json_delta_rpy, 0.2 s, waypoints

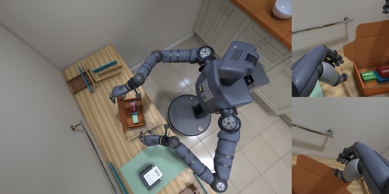R 693 -50 1122, 37 25 -89, 93 -2 38, 21, tips 15 30 124, 21 64 125, 4 67 125, -12 65 122, -28 68 110. L 555 175 1007, 33 -50 -80, -94 -16 -29, 28, tips 15 -25 125, 21 -69 126, 4 -68 125, -13 -69 122, -28 -71 109. Base. Camera 512 248 1995, -1 -31 -95, -98 18 -5

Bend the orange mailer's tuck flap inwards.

{"right": {"position": {"x": -0.7, "y": -0.1, "z": -34.1}, "rotation": {"roll": 0.1, "pitch": -0.5, "yaw": 0.0}, "grip": 0.16, "thumb": {"thumb_x": 0.0, "thumb_y": 2.1, "thumb_z": 0.6}, "index": {"index_x": 0.0, "index_y": -3.1, "index_z": -0.3}, "middle": {"middle_x": 0.0, "middle_y": -4.6, "middle_z": 0.0}, "ring": {"ring_x": 0.0, "ring_y": -3.5, "ring_z": 0.0}, "little": {"little_x": 0.0, "little_y": -3.5, "little_z": 0.0}}, "left": {"position": {"x": 0.2, "y": -0.3, "z": -0.1}, "thumb": {"thumb_x": -0.6, "thumb_y": 0.4, "thumb_z": -0.1}, "index": {"index_x": -0.1, "index_y": 0.3, "index_z": -0.6}, "middle": {"middle_x": 0.0, "middle_y": 0.3, "middle_z": 0.2}, "ring": {"ring_x": 0.0, "ring_y": 0.1, "ring_z": 0.0}, "little": {"little_x": 0.1, "little_y": 0.2, "little_z": 0.0}}, "base": {"forward": -0.1, "left": 0.0, "turn_left": 0.0}}
